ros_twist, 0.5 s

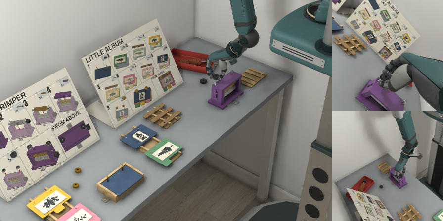R 436 67 139, 3 1 -100, 99 13 3, 20, tips 16 29 124, 24 64 126, 6 64 125. Base. Camera -638 1428 1280, 56 -56 -61, -72 -70 -1

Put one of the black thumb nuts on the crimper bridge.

twist: {linear: {x: 0.006, y: -0.003, z: -0.014}, angular: {x: 0.00, y: 0.03, z: -0.02}}
gripper: {position: 0.005}
thumb: {thumb_x: 0.000, thumb_y: 0.000, thumb_z: 0.000}
index: {index_x: 0.000, index_y: 0.000, index_z: 0.000}
middle: {middle_x: 0.000, middle_y: 0.000, middle_z: 0.000}
cmd_vel: {linear: {x: 0.000, y: 0.000}, angular: {z: 0.000}}
